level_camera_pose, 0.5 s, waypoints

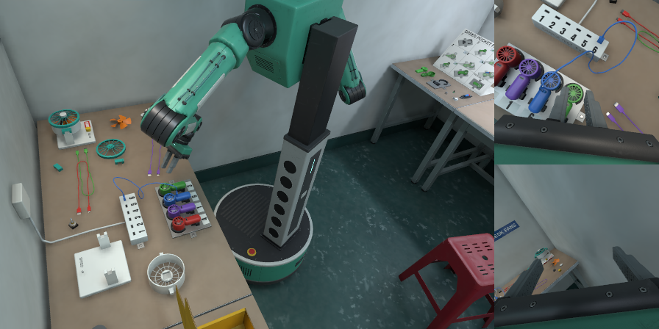R 199 779 1725, -99 7 11, 13 30 94, 110. L -220 985 983, -40 83 -40, -72 -1 70, 25. Base. Camera 1126, 7 69 72, 100 -9 0
R550695681401507511513530594110 L445746496460583460428499570025 B500500500

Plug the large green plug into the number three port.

L408742513493598484406499535025
